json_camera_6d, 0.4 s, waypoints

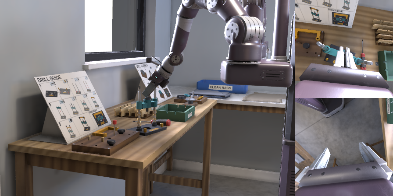R 563 -172 1906, -2 99 15, -81 -10 57, 94. L -4 -21 1711, -59 72 38, 42 -13 90, 7. Base. Camera 407, 2 -99 -15
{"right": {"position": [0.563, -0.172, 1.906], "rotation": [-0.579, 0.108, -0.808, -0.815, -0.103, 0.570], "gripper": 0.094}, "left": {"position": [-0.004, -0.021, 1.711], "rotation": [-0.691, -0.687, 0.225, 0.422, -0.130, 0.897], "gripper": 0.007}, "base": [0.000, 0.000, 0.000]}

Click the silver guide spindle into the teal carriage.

{"right": {"position": [0.564, -0.172, 1.905], "rotation": [-0.579, 0.108, -0.808, -0.815, -0.104, 0.570], "gripper": 0.094}, "left": {"position": [-0.003, -0.009, 1.713], "rotation": [-0.693, -0.685, 0.227, 0.422, -0.130, 0.897], "gripper": 0.000}, "base": [0.000, 0.000, 0.000]}
